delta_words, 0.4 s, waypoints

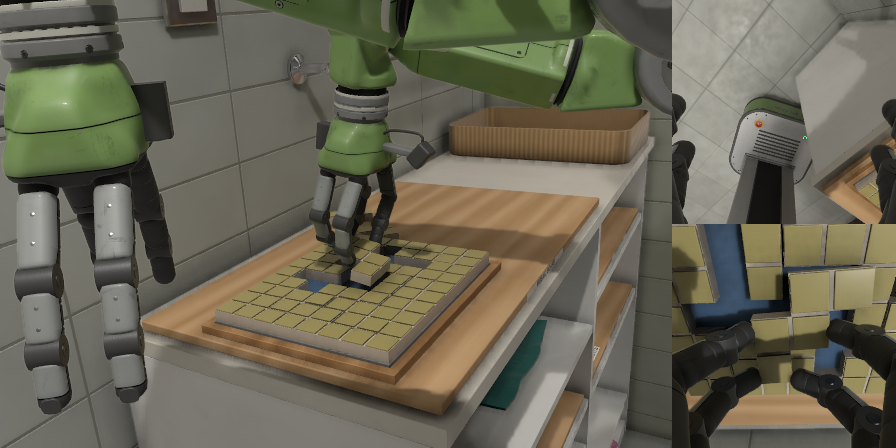R 0 256 711, -13 99 9, -54 1 -84, 45, tips 18 -26 146, 18 36 147, -18 12 143, -18 -24 146. L -144 162 347, 0 100 0, -14 0 99, 126, tips 18 74 147, 18 -74 147, -18 -74 147, -18 74 147. Base. Camera 330, -2 31 95, 100 8 0

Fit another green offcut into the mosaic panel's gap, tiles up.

R down 2 away 1 tipaway 0 close 15t500515495i500473493m500492497r500518494 L right 0 B500500500
